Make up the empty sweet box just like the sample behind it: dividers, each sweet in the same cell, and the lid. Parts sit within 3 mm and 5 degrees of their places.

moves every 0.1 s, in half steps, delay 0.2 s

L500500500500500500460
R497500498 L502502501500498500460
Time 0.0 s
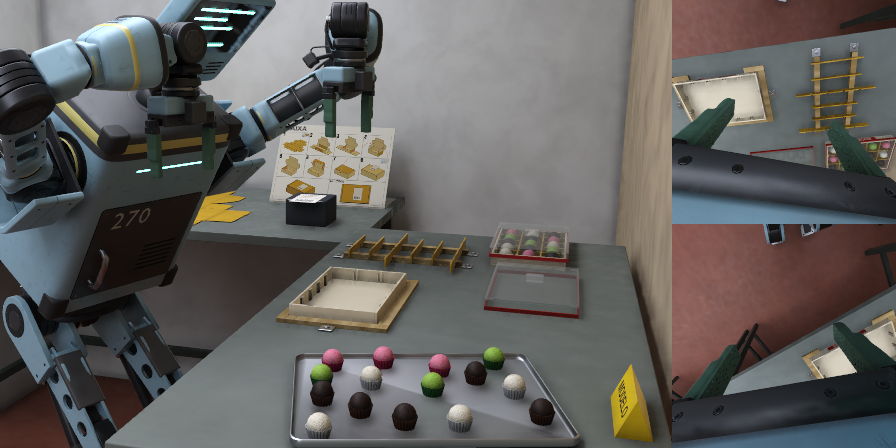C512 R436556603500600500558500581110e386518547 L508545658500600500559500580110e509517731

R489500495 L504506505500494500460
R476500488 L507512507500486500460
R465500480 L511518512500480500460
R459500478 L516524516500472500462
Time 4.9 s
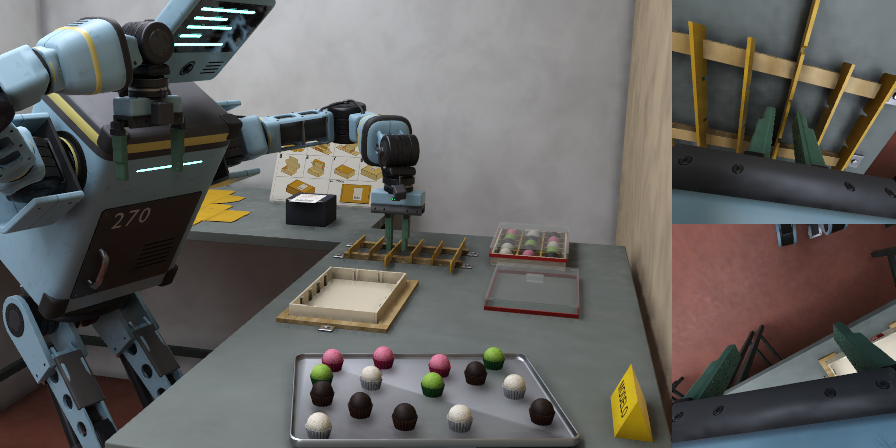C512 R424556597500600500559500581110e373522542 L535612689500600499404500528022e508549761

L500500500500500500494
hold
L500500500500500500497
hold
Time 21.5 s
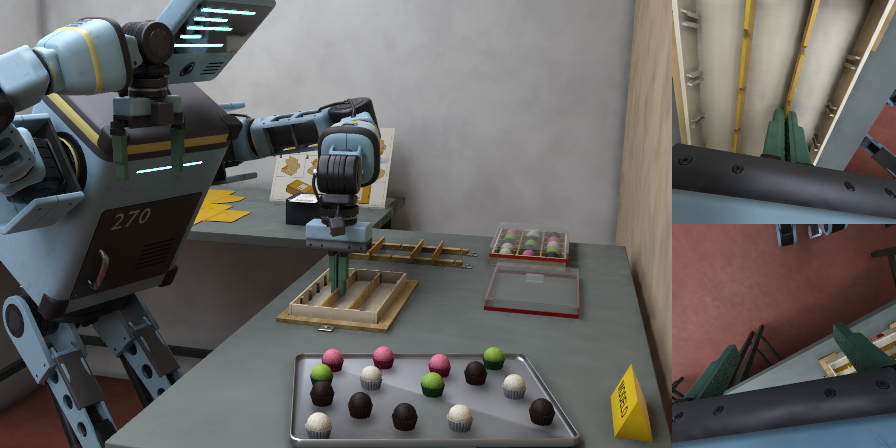C512 R424556597500600500559500581110e373522542 L503612607500600500404500527002e511542683

hold
hold
hold
hold
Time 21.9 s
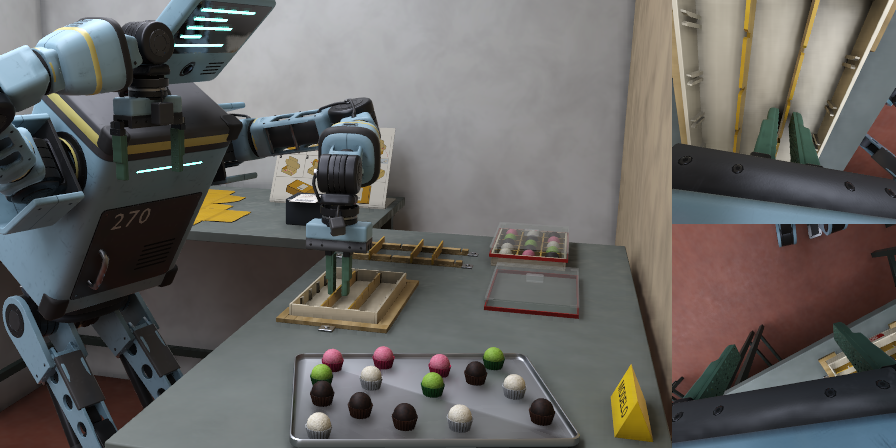C512 R424556597500600500559500581110e373522542 L503612607500600500404500527014e511542683

hold
L500490500
L502476501
L501458506e497472505
L500448517500500500508
L505452548
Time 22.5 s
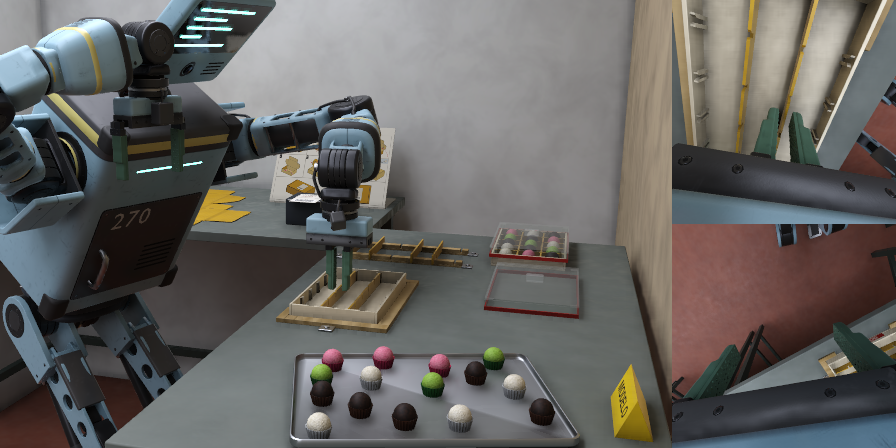C512 R424556597500600500559500581110e373522542 L503608608500600499404500527014e511541684

L508464579
L511476596
L512484601
L511490603e513490600
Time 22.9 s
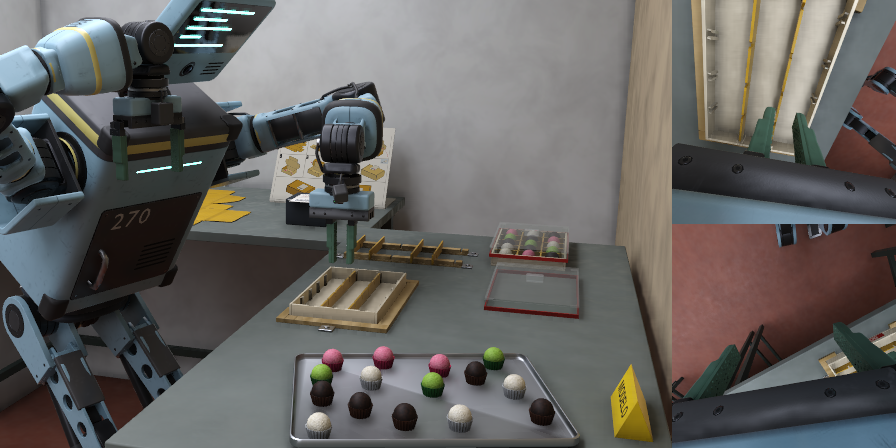C512 R424556597500600500559500581110e373522542 L504599620500600499404500527022e513535694

L510494600
L511498603
L511500603
L512502601
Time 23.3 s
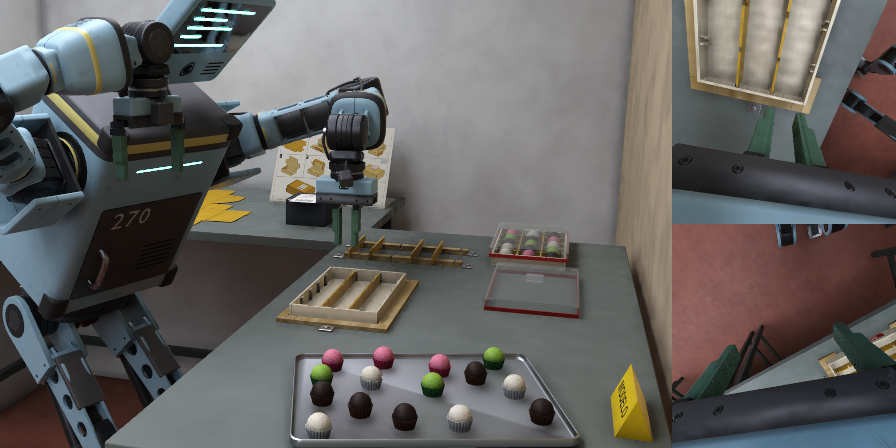C512 R424556597500600500559500581110e373522542 L507597642500600499404500527022e517533716

L512502601503500500500e485514602
L512506601e477514599
L510510600
L510514600
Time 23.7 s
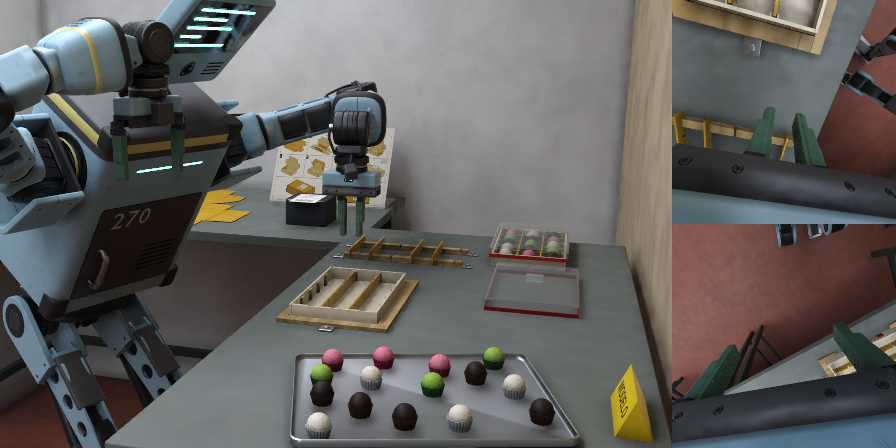C512 R424556597500600500559500581110e373522542 L510597664500600499404500527022e515536739

L510516593
L508520576
L507524556
L503524534502502501500
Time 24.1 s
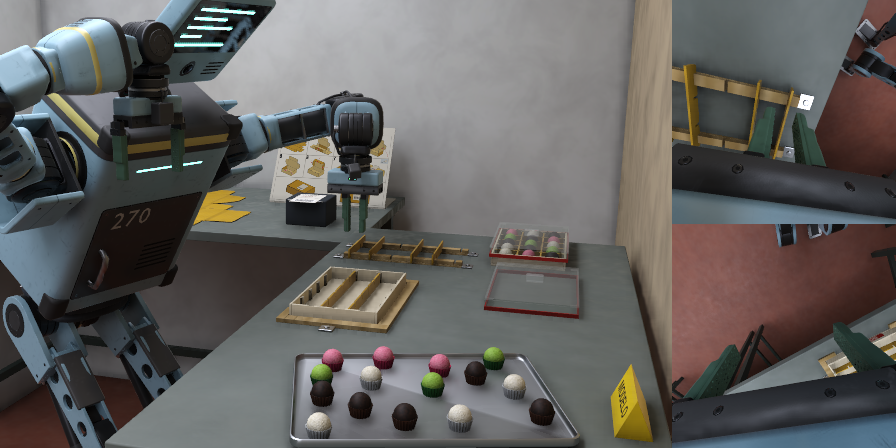C512 R424556597500600500559500581110e373522542 L512600685500600499404500527022e508544760

L501520516
L501512506
hold
L501500498
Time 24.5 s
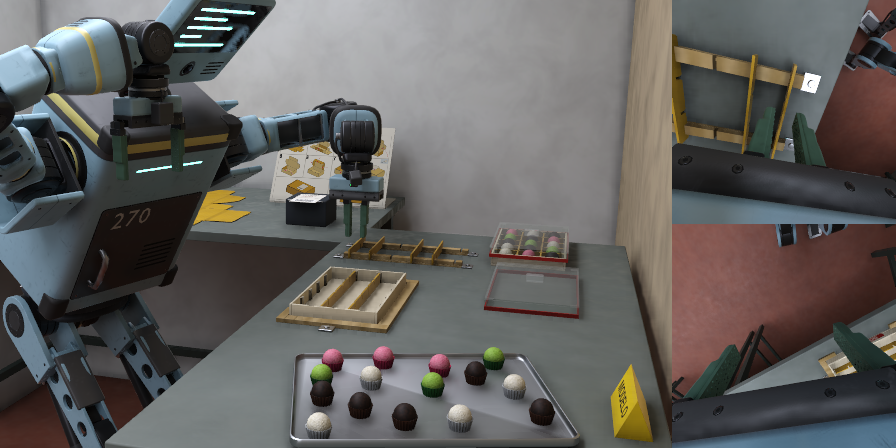C512 R424556597500600500559500581110e373522542 L512605691500600500404500528022e504549768

hold
L500500500
L499502504
L501508508
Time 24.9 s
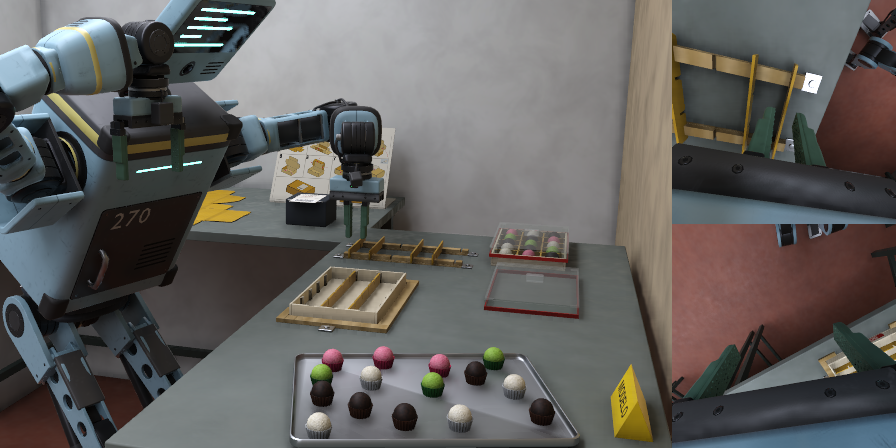C512 R424556597500600500559500581110e373522542 L513605691500600500404500528022e504549768

L503516510500498500500
L501522508
L501524506
L502520501
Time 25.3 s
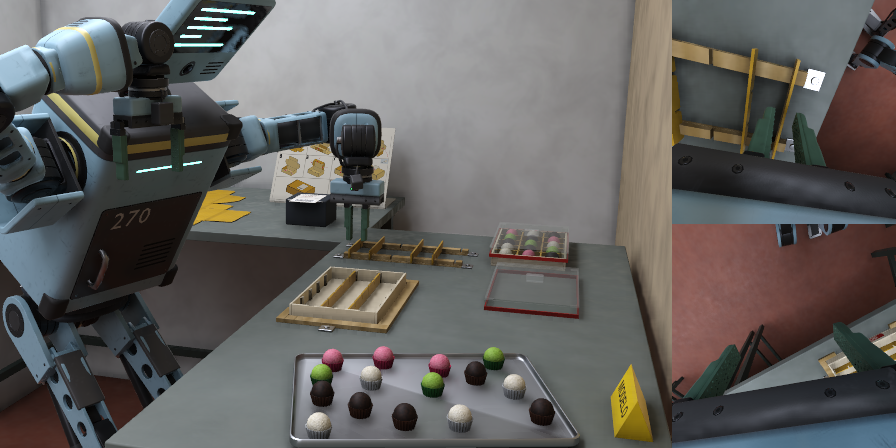C512 R424556597500600500559500581110e373522542 L513608693500600500404500528022e503550769

L500514500
L500508500
L500504500
hold
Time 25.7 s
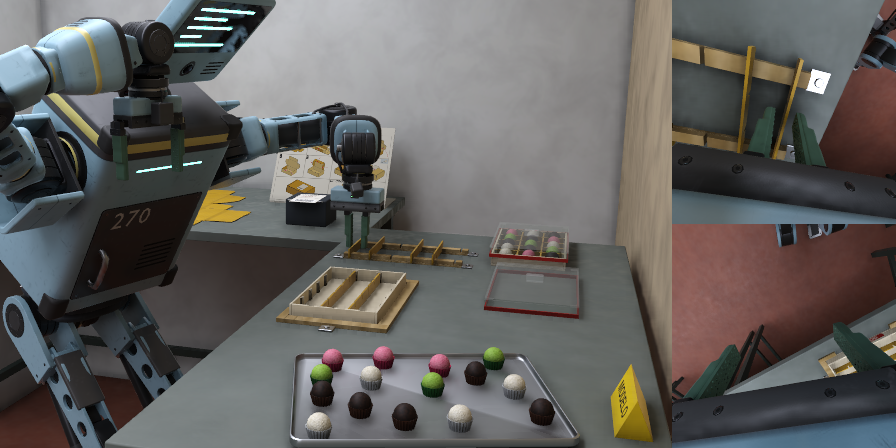C512 R424556597500600500559500581110e373522542 L513611693500600500404500528022e503551770

hold
L500500500500500500493
hold
hold
L500500500500500500494
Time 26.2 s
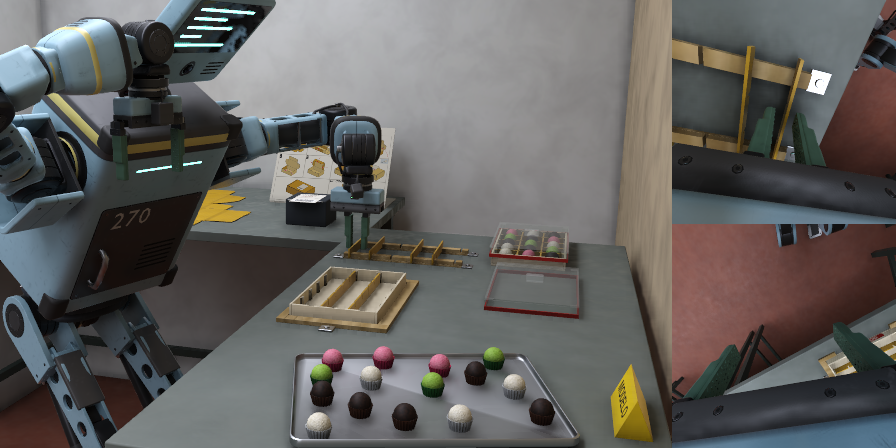C512 R424556597500600500559500581110e373522542 L513612693500600500404500527020e503551770

hold
L500500500500500500497
hold
L500500500500500500497
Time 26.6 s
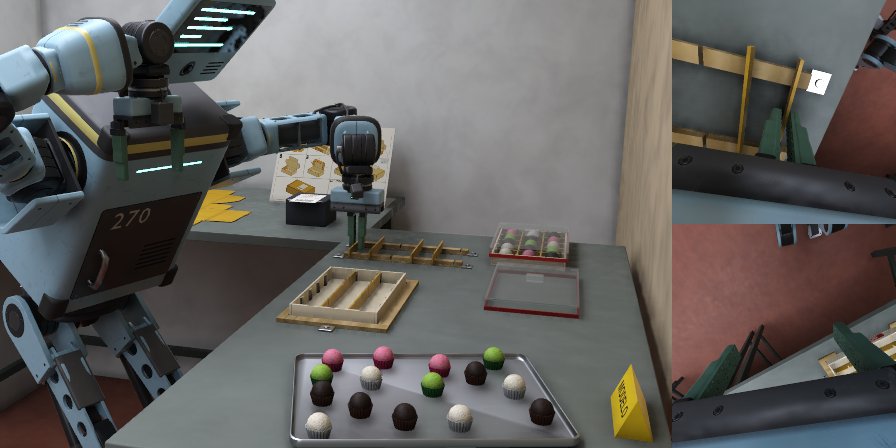C512 R424556597500600500559500581110e373522542 L513612693500600500404500527008e503551770

hold
hold
L500500500500500500504
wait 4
L500488500
L501474498
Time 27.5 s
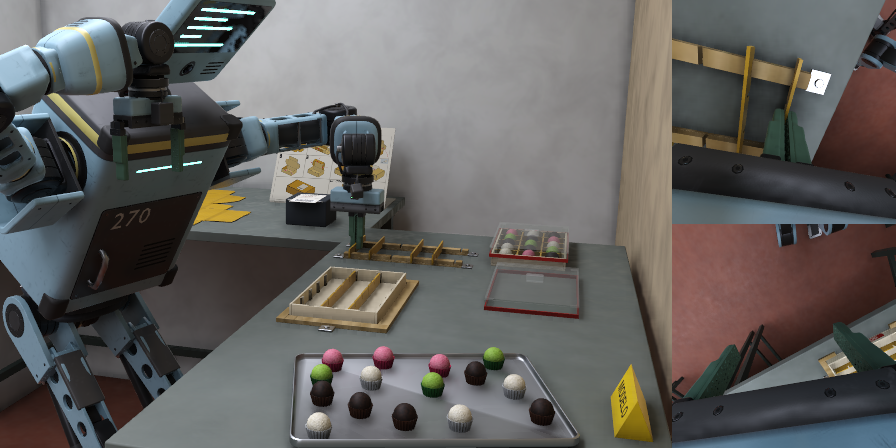C512 R424556597500600500559500581110e373522542 L513612693500600500404500528002e503551770

L500458490500494500500
L497450476500486500500e512472479
L496456451501476498500e527458455
L496466426501468498500
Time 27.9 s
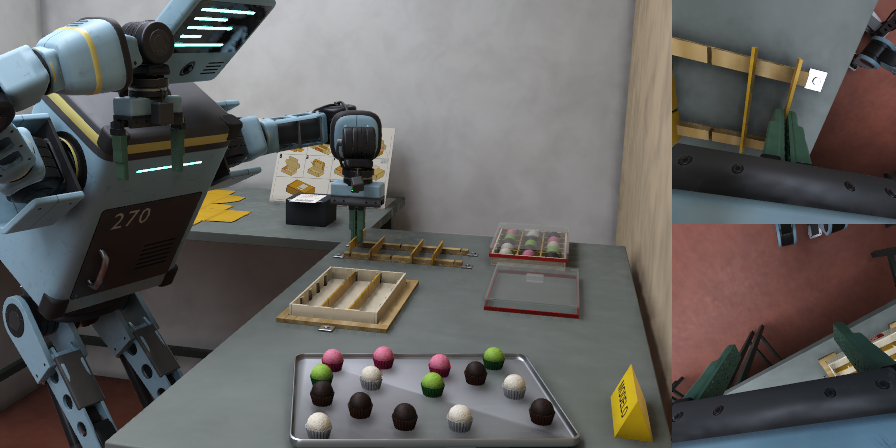C512 R424556597500600500559500581110e373522542 L513607693500600500403500526002e503550769

L495476413500464500500
L494484411500462500500
L494488411500462500500
L494488408500464500500e522462406
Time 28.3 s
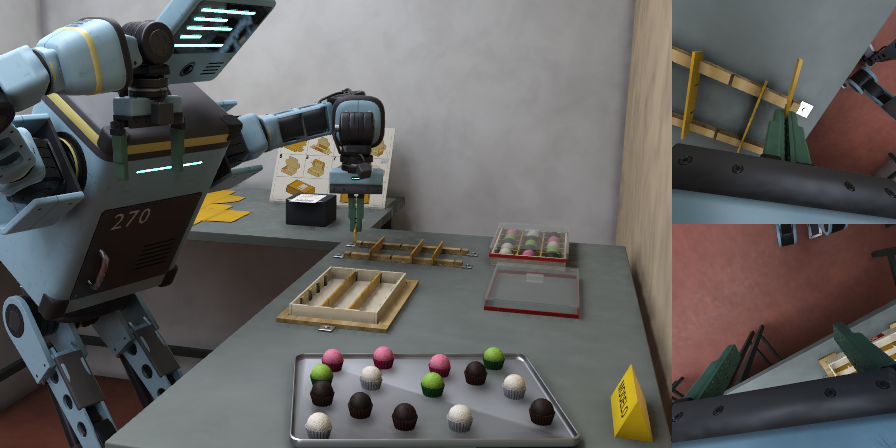C512 R424556596500600500559500581110e373522542 L512599678500600501400500504002e510541755

L493492409500464500500
L494494411500462500500
L494496411500462500500
L494494411500464500500
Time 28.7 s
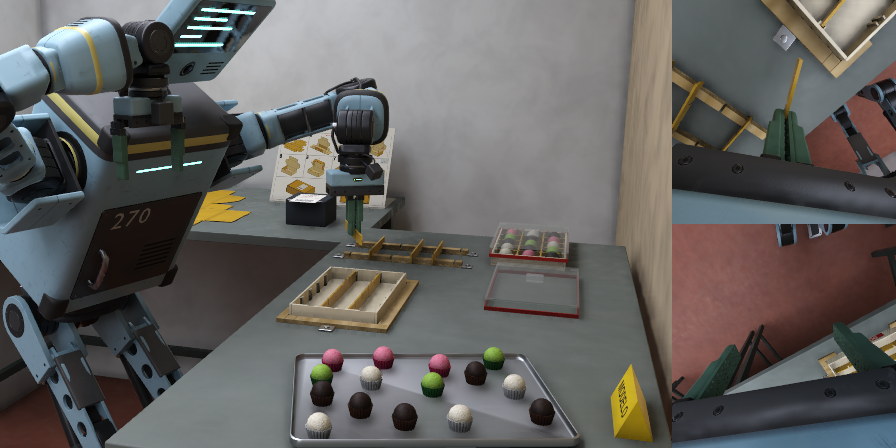C512 R424556597500600500559500581110e373522542 L510596656500600502404500472002e516533730

L494496408500464500500
L493498409500462500500e490486410
L494500411500462500500
L494500411500464500500
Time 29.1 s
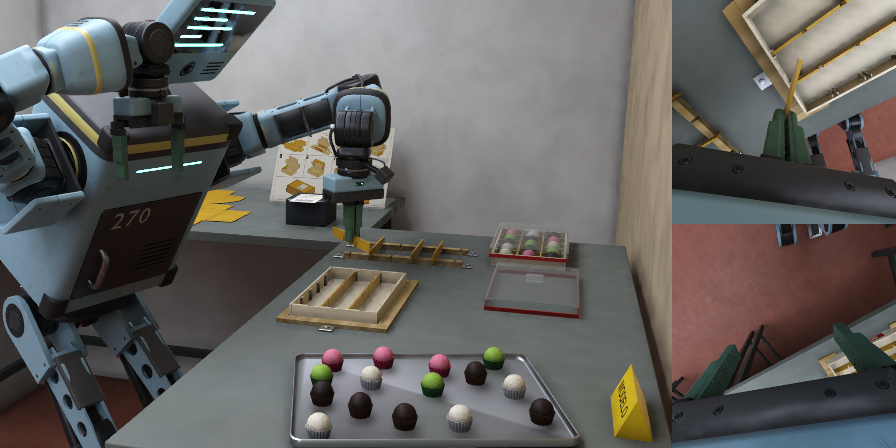C512 R424556597500600500559500581110e373522542 L509595639499600502414500450002e516531714

L494502411500464500500
L493504409500464500500
L494506411500464500500
L494508411498464499500
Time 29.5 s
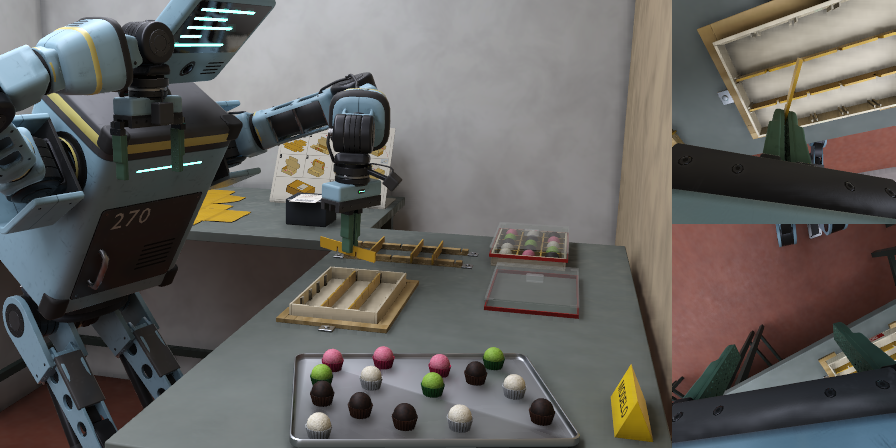C512 R424556597500600500559500581110e373522542 L508596619498600503431500427002e512530694

L493512412497464500500
L493516417499466502500
L496522429500470500500
L496526446500474500500
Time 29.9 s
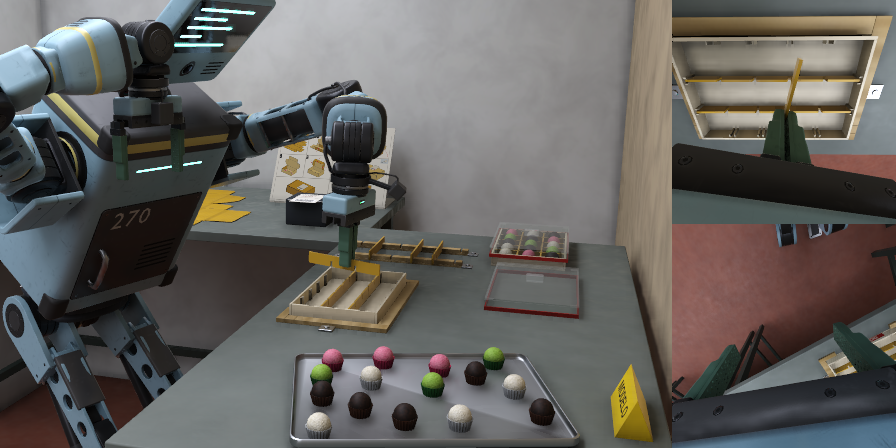C512 R424556597500600500559500581110e373522542 L506598600496600502454500411002e505534675

L499526470498484499500
L501522491498494499500
L503512500500498500500
hold
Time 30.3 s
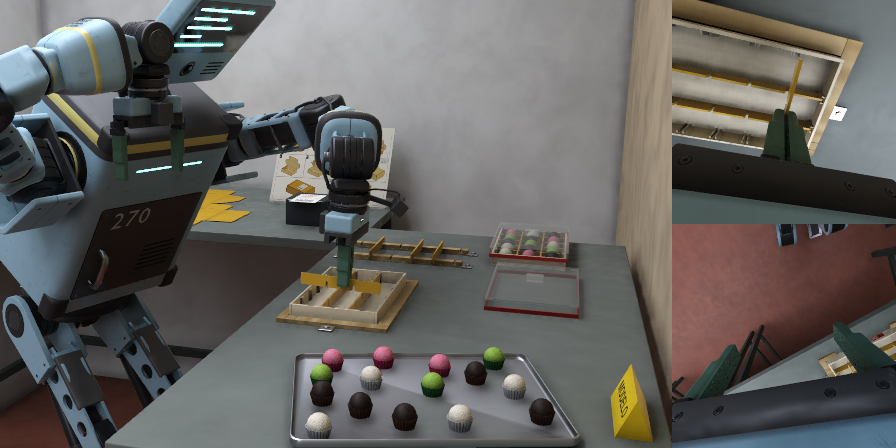C512 R424556596500600500559500581110e373522542 L505603588496600501471500404002e497540663

L500500500
hold
hold
L499504502
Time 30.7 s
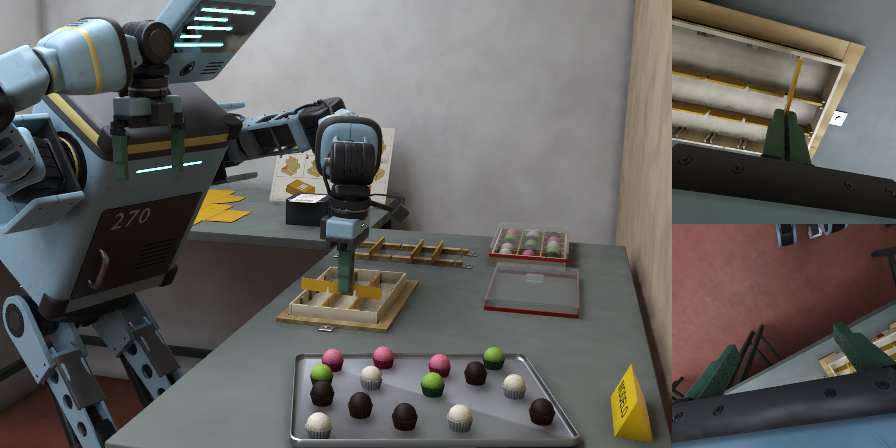C512 R424556597500600500559500581110e373522542 L505604587496600501472500404002e497541663

L499506502
L499510502
L499510502498498499500
L500510500
